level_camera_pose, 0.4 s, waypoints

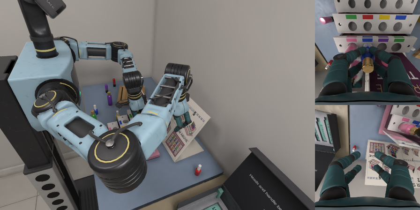R 105 458 485, 13 99 9, -56 0 83, 30, tips 19 -23 131, 19 23 131, -19 23 131, -19 -23 131. L -50 570 627, 13 99 6, -38 -1 92, 4, tips 19 10 129, 19 -10 129, -19 -9 129, -19 10 129. Base. Camera 767, 4 61 79, 100 -7 0
R526615371513599509444500583030t500500500i500500500m500500500r500500500 L487643407513599506462499592004t500500500i500500500m500500500r500500500 B500500500

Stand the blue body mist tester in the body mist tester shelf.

L489644408503600503462499592000t499494497i500511495m500511495r500489495
